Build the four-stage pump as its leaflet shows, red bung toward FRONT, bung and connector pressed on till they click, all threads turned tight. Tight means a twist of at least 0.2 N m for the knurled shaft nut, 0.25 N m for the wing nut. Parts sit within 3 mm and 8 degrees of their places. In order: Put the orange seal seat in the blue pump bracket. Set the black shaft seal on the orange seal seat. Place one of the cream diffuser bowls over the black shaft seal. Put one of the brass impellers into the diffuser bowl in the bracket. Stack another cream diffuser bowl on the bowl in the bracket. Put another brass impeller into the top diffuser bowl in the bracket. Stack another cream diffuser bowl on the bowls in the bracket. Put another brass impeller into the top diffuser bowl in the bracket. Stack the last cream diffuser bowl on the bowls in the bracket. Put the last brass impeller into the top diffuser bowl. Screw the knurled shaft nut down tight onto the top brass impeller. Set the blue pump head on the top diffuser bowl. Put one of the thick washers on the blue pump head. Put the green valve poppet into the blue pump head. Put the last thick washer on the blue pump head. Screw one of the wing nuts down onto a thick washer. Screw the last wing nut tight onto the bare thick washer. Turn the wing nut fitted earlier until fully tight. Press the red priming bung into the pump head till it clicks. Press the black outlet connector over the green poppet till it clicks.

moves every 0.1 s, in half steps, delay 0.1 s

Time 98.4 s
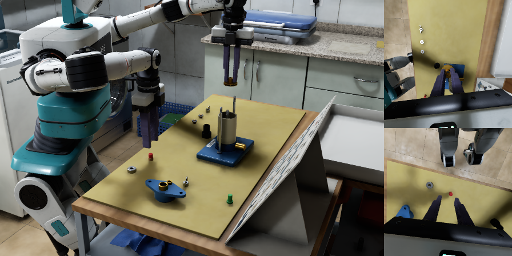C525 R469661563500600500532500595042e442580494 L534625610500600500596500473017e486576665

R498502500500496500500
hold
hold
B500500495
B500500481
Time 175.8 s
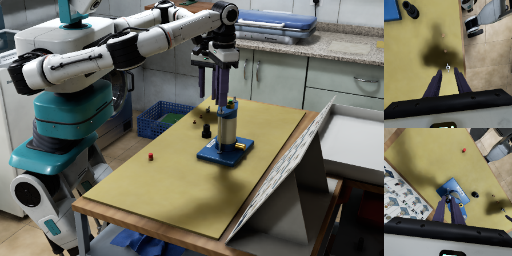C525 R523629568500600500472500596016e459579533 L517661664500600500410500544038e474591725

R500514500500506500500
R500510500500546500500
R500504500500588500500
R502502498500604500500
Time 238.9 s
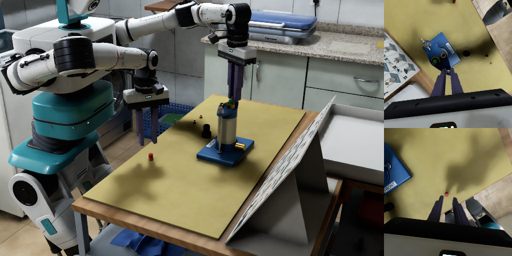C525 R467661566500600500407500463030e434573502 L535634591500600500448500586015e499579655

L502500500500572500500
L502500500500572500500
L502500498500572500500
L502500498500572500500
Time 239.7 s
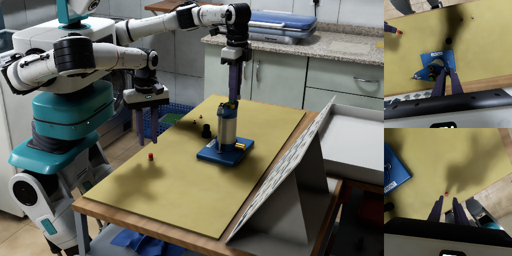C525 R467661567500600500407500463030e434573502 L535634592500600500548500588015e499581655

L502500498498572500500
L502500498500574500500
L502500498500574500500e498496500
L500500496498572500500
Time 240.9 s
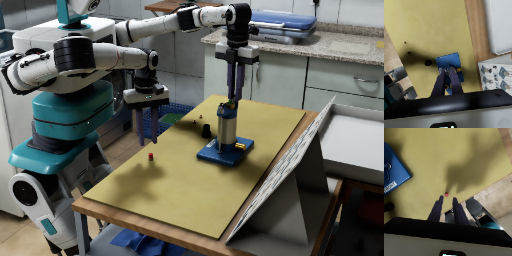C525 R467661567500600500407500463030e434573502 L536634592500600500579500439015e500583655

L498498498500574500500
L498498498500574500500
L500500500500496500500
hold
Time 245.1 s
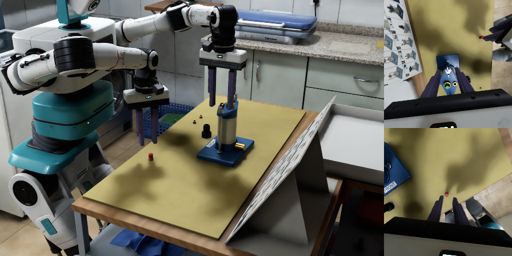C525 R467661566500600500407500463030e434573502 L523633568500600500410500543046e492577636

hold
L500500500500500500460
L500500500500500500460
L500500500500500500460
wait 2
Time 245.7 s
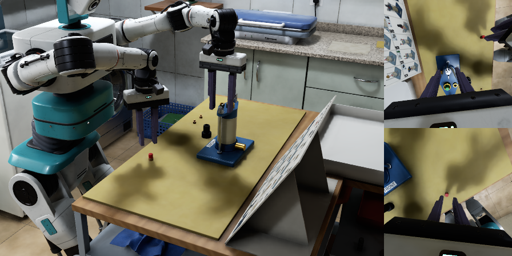C525 R467661566500600500407500463030e434573502 L523634568500600500410500543046e493578636

L500500500500502500475
L500500500500504500500
L500500500500528500500
L500500500500562500500
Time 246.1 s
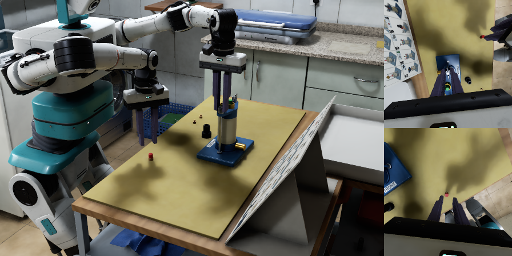C525 R467661566500600500407500463030e434573502 L523634568500600500410500543016e493578636

L500500500500580500500
L500500500500584500500
L500500500500584500500
L500500500500584500500
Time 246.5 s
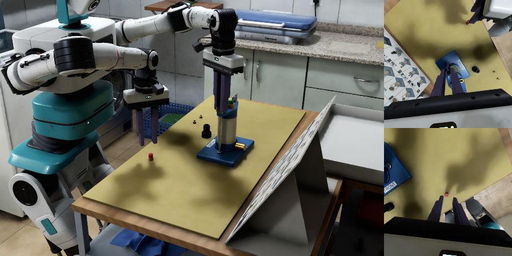C525 R467661566500600500407500463030e434573502 L523634568500600500446500584016e493579636

L500500500500584500500
L500500500500580500500
L500500500500554500500
L500500500500522500500
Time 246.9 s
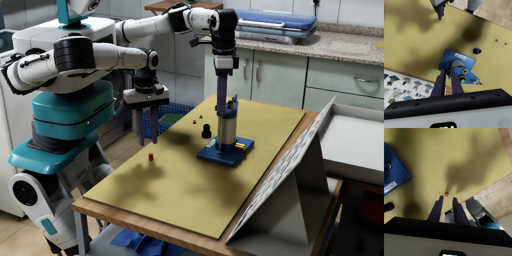C525 R467661566500600500407500463030e434573502 L523634568500600500506500600016e493580636

hold
hold
L500500500500528500500
L500500500500558500500
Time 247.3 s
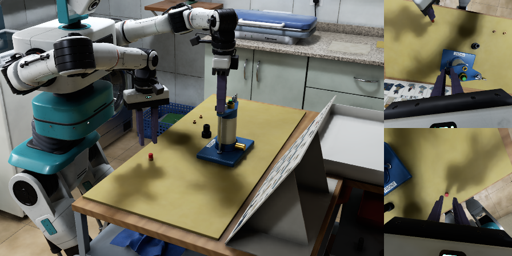C525 R467661566500600500407500463030e434573502 L523634568500600500516500599015e493580636

L500500500500568500500
L500500498500570500500
L500500498500570500500
L500500500500570500500
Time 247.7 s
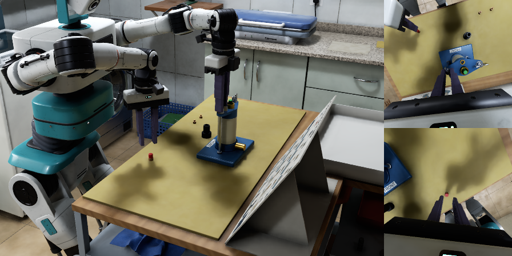C525 R467661566500600500407500463030e434573502 L523634568500600500560500580015e493581636

L500500500500570500500
L500500500500566500500
L500500500500550500500
L500500500500534500500
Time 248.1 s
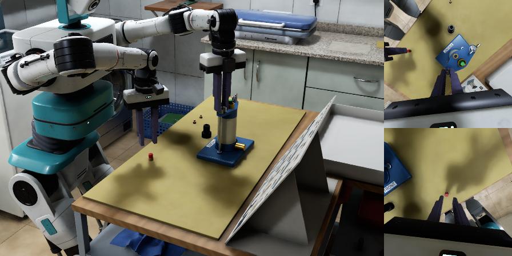C525 R467661566500600500407500463030e434573502 L523634569500600500592500539015e494581636

L500500498500526500500
L500500498500524500500
L500500500500524500500
L500500500500524500500
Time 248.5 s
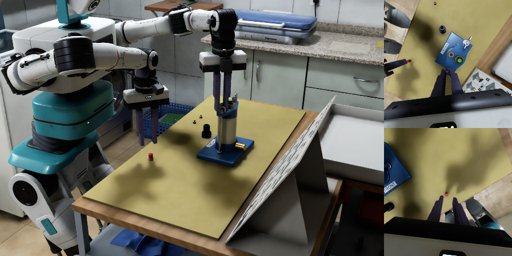C525 R467661567500600500407500463030e434573502 L523634569500600500598500518015e494581636

L500500500500524500500
L500500500500524500500
L500500498500524500500
L500500498500524500500
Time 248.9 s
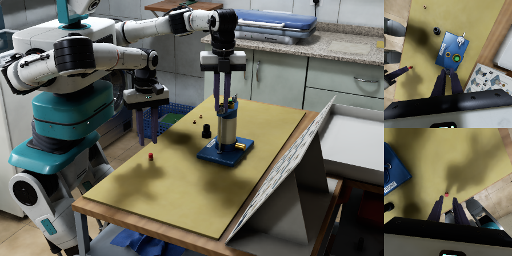C525 R467661566500600500407500463030e434573502 L523634569500600500600500503015e494582636

L500500500500524500500
L500500500500524500500
L500500500500524500500
L500500500500524500500
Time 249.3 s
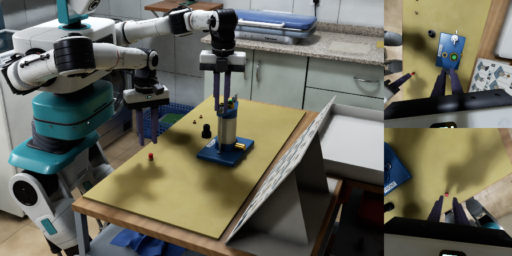C525 R467661566500600500407500463030e434573502 L523634569500600500599500483015e494582636

L500500498500524500500
L500500498500526500500
L500500500500526500500
L500500500500528500500
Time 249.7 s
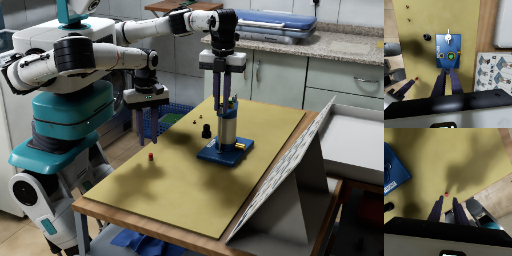C525 R467661567500600500407500463030e434573502 L523634568500600500594500466015e494582636

L500500500500544500500
L500500500500558502500
L500500500500548502500
L500500500500486498500
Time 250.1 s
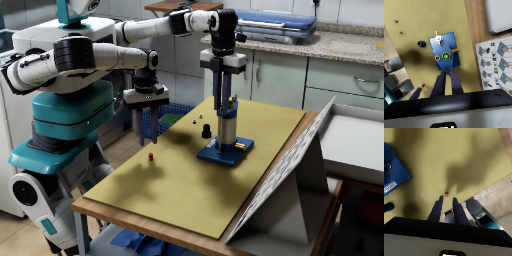C525 R467661566500600500407500463030e434573502 L523634568500600500583500444015e494582636

hold
hold
hold
hold
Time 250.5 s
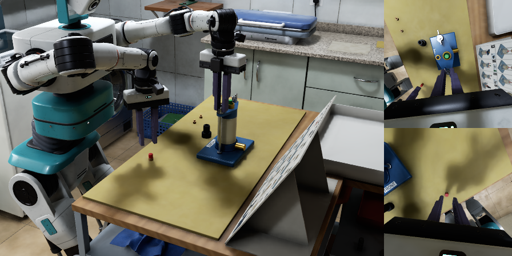C525 R467661566500600500407500463030e434573502 L523634568500600500585500447015e494582636

R504512498
R508526498
R508536498
R506538498
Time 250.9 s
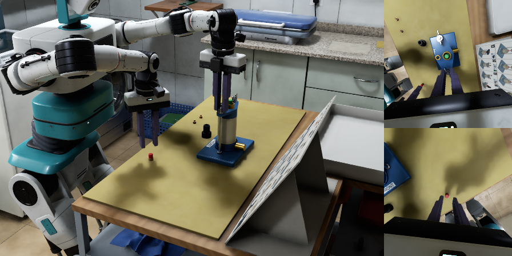C525 R468664566500600500407500463030e435575502 L523634568500600500585500447015e494582636

R504530498
R500522500
R500516500
R500508500
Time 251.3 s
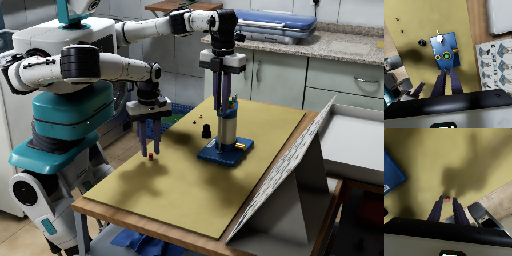C525 R469671566500600500407500463030e437578503 L523634568500600500585500447015e494582636

hold
R500502500
R500502500500500500470 L500500500500504500531
hold
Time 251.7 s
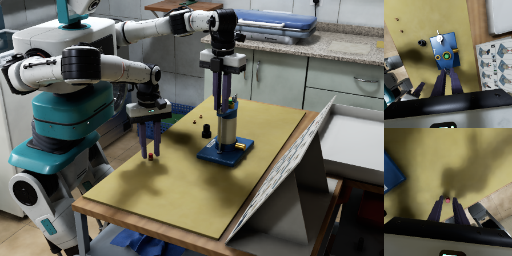C525 R469672566500600500407500463030e438579503 L523634568500600500585500447015e494582636

hold
hold
hold
hold
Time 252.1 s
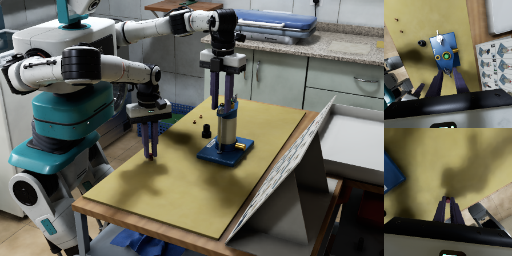C525 R469672566500600500407500463013e438579503 L523634568500600500584500446043e494582636

hold
hold
L500488502
L500466502
R500486500 L498448508500500502500
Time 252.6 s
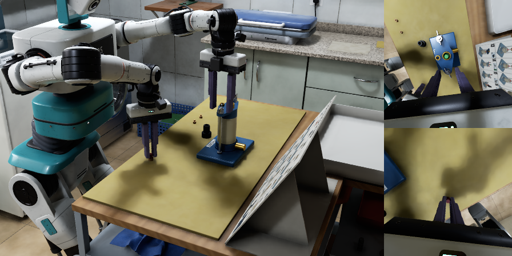C525 R469672566500600500407500463012e438579503 L523634569500600500584500445046e494582636

R502462500 L496442522
R512440494500496500500 L491452548500500500514
R532424487500492500500 L487470574e520472588
R550418479500488502500 L482486594e518468610
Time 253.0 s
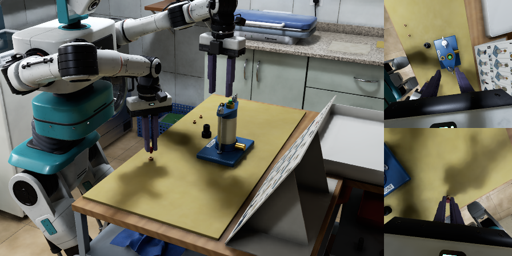C525 R470667566500600500407500462012e435576502 L523622572500600500584500445046e494576640

R563422471500482502500 L480492602e512476614
R571428467498480500500 L478494602e504486612
R575430467498482498500 L478494602
R575430467498482498500 L480492604e490494600
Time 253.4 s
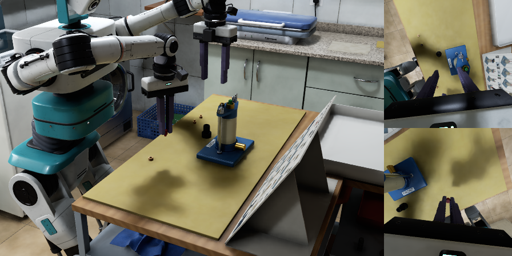C525 R484647559499600500413499450012e434572503 L518619595501600499583499445060e496571665

R573430465500482498500 L480492604e478488600
R573432465500482498500 L480494600e476498594
R571436467498482498500 L480498596e476510586
R563450473498480498500 L484504580
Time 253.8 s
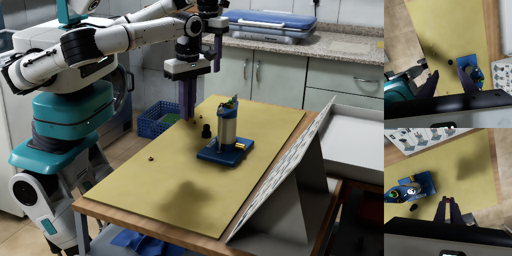C525 R500631552499600501421500439012e438570509 L514617618501600499584499445060e493570688

R548468479498480498500 L489510558
R530486485498486500500 L493510532
L498506512
R504500498
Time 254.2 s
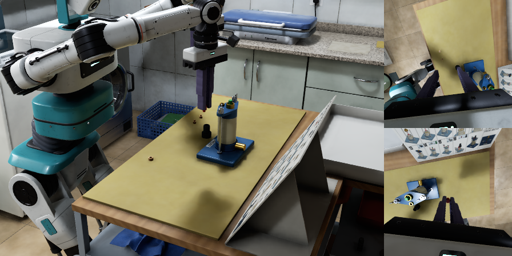C525 R510623547499600500430500429012e443569517 L511619631500600499584500445060e489573700

R502500498500500498500
R500500500 L500500500
hold
hold
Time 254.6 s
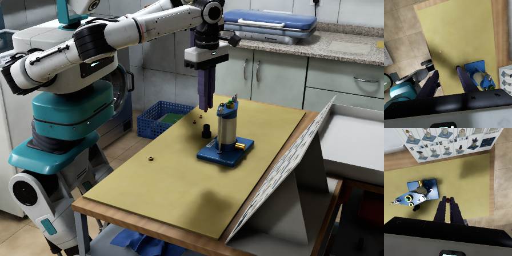C525 R511623547500600500430500428012e443569517 L511619632500600500584500445060e489573700

B500500504
B500500517
B500500535
R502500504 L500500504 B500500550
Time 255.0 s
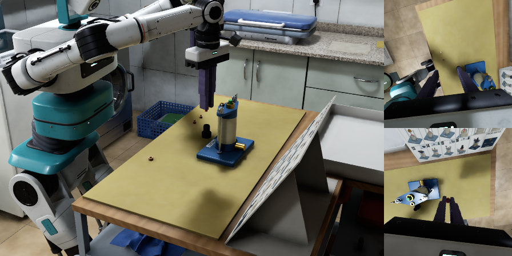C525 R512623549500600500432500427012e445569518 L511619634500600500585500447060e487573702

B500500558
R500500502 B500500559
B500500555
B500500544
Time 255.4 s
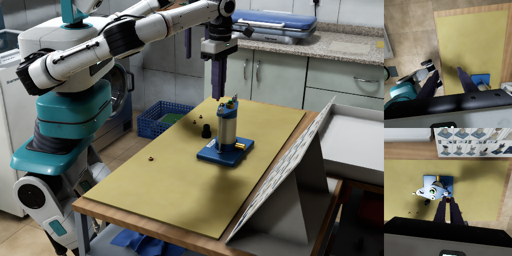C525 R522623571500600500445500416012e461569529 L506619654500600500592500462060e471573717

B500500528
R500500498
R500500496 L500500496
hold
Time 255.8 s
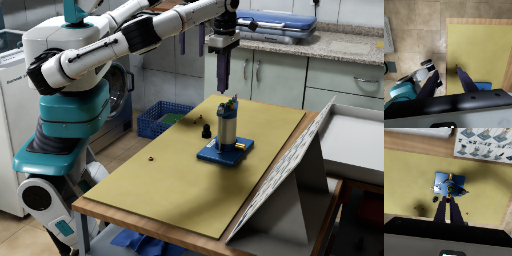C525 R525623583500600499453499411012e469569536 L501619665500600500596500471060e461573724

hold
hold
R500518500
R500534500
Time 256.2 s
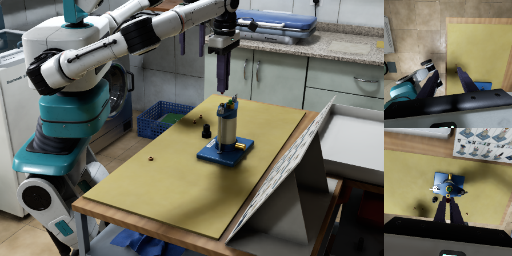C525 R525623582500600500453500412012e469569535 L501619664500600500596500470060e461573723

R500534500
R500526500
R500518500
R500516500
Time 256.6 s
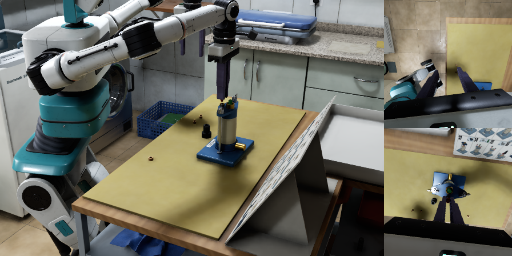C525 R525630582500600500453500412012e469572533 L501619664500600500596500471060e461573723

R500514500
R500514500
R500518500
R500520502
